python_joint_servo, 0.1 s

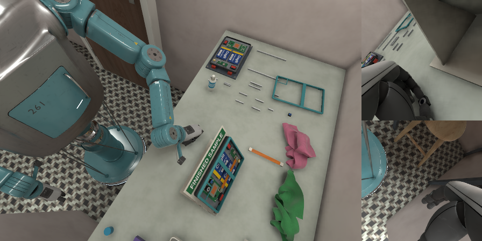R joints -42 14 0 128 0 -80 0, 92 -304 713, -58 -24 -78, 79 5 -61, 96, tips 15 -12 123, 21 106 124, 4 106 125. L joints 64 15 -76 70 25 -103 118, 558 180 840, 2 3 -100, -40 -92 -4, 4, tips 17 -33 107, 18 -60 109, 7 -44 74. Torso joints 328. Base. Camera 647 -59 1544, -23 38 -90, 87 49 -2
right.servo_j([-0.735, 0.249, -0.002, 2.236, 0.003, -1.394, 0.005])
right.gripper.move(0.096)
right.move_thumb(0.015, -0.012, 0.123)
right.move_index(0.021, 0.106, 0.124)
right.move_middle(0.004, 0.106, 0.125)
left.servo_j([1.120, 0.257, -1.328, 1.229, 0.438, -1.805, 2.057])
left.gripper.move(0.004)
left.move_thumb(0.017, -0.033, 0.107)
left.move_index(0.018, -0.060, 0.109)
left.move_middle(0.007, -0.044, 0.074)
torso.move(0.328)
base.move(0.000, 0.000, 0.000)

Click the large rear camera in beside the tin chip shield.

left.move_thumb(0.018, -0.033, 0.105)
left.move_index(0.019, -0.057, 0.107)
left.move_middle(0.007, -0.043, 0.073)
